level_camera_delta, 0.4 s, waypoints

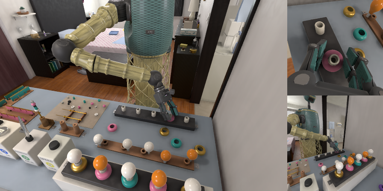R 153 596 596, 41 76 -51, -78 0 -62, 52. Camera 656, 0 61 79, 100 1 0

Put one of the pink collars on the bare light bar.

R500501500500501500518
